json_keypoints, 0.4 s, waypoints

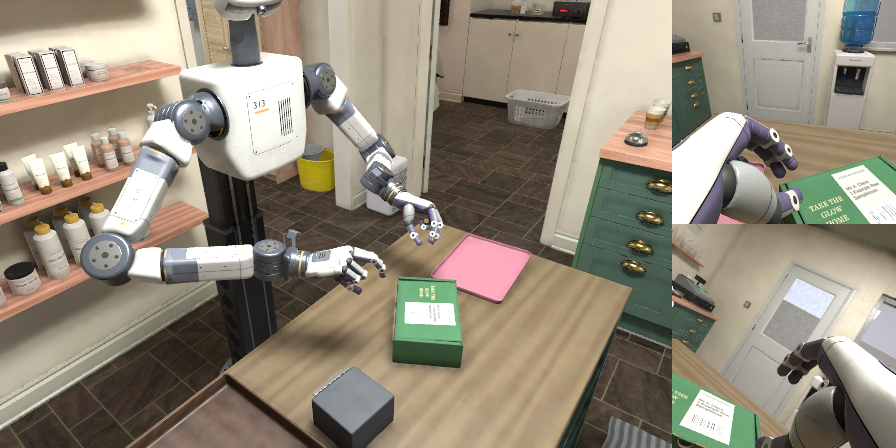R 521 -121 184, 60 44 -67, 60 31 74, 64, tips 15 7 125, 24 87 125, 6 86 125, -10 40 66, -21 39 60. L 525 112 174, 52 -48 -71, -84 -47 -29, 16, tips 15 -31 124, 24 -62 125, 6 -63 125, -10 -40 66, -21 -39 60. Base. Camera 1027 -797 820, -57 65 -50, 76 64 -4
{"right": {"points": [449.1, -173.5, 264.7, 495.9, -134.0, 153.3, 546.4, -108.2, 215.3], "thumb": [15.0, 7.4, 124.8], "index": [23.6, 86.6, 125.2], "middle": [6.4, 86.3, 125.4], "ring": [-10.0, 40.2, 66.1], "little": [-21.5, 38.6, 59.9]}, "left": {"points": [462.7, 170.1, 258.6, 509.5, 103.6, 168.5, 539.7, 120.5, 178.9], "thumb": [14.8, -31.2, 124.1], "index": [23.7, -62.2, 125.2], "middle": [6.4, -62.5, 125.4], "ring": [-9.6, -40.2, 65.8], "little": [-21.2, -39.1, 59.6]}, "base": [0.0, 0.0, 0.000]}

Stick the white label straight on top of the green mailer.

{"right": {"points": [442.2, -207.5, 287.4, 479.1, -172.8, 164.1, 549.0, -137.2, 249.6], "thumb": [15.0, -12.8, 122.6], "index": [23.7, 105.9, 124.2], "middle": [6.3, 106.3, 125.2], "ring": [-10.1, 40.3, 65.2], "little": [-21.2, 38.6, 60.0]}, "left": {"points": [447.6, 207.4, 278.3, 460.6, 122.1, 176.8, 557.7, 176.1, 210.1], "thumb": [15.9, 10.1, 123.6], "index": [23.8, -103.0, 125.4], "middle": [6.4, -106.3, 125.6], "ring": [-9.6, -40.4, 65.0], "little": [-20.8, -39.3, 58.8]}, "base": [0.0, -0.8, 0.000]}
